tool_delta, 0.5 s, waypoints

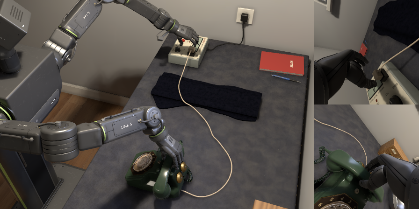R 10 980 725, -14 99 -7, 94 11 -32, 25, tips 12 19 104, 17 57 105, 4 57 105, -10 57 102, -23 73 92. L 116 956 1393, 25 89 39, -92 9 39, 54, tips 12 -6 105, 18 -72 106, 3 -72 106, -10 -73 102, -23 -75 92. Camera 1099, -3 70 71, 100 4 0

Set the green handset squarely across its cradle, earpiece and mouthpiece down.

R499499500500500500488t500499500i500500500m500500500r500500500l500500500 L500499525t500500500i500500500m500501499r500500500l501500500
